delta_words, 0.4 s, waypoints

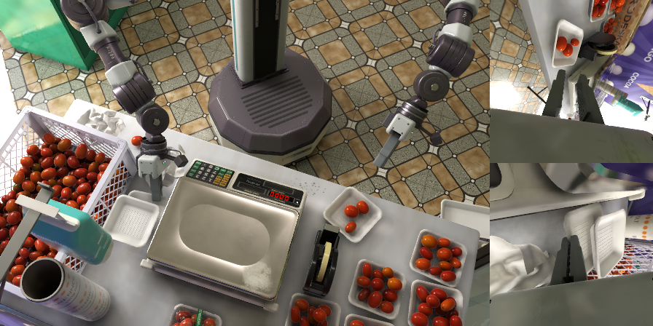R -251 1127 420, -2 71 -71, -17 -70 -69, 1. L 307 1041 479, -48 62 -62, -43 -78 -45, 22. Camera 1156, -2 90 43, 100 2 0

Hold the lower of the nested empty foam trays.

R right 1 up 4 near 2 cw 1 close 1 L right 0 tipaway 0
